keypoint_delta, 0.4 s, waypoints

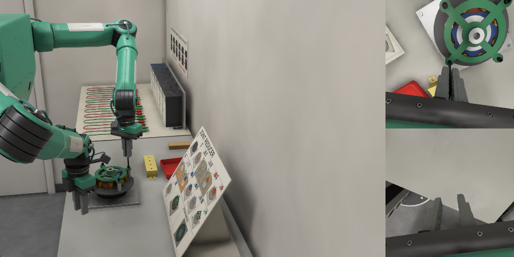R -334 722 1157, -1 100 0, 74 1 -67, 26. L -237 692 1492, 0 100 0, -90 0 44, 5. Base. Camera 843, 0 37 93, 100 -1 0

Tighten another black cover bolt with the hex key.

R500500500 L499501501518500510480500491 B500500500
